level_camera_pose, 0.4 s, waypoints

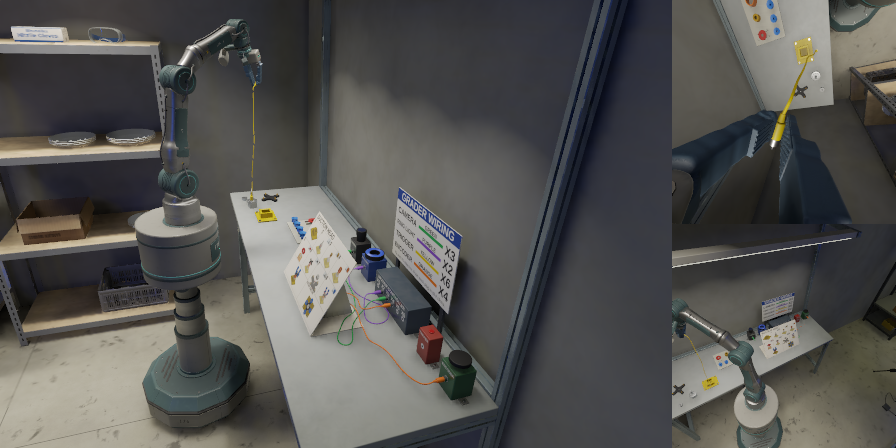R -371 274 2079, 20 94 28, -96 13 24, 11. Base. Camera 957, 1 43 90, 100 -3 0
R407569770520594528404513524011 B500500500

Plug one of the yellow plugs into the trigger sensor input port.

R407569770520594528404513524000
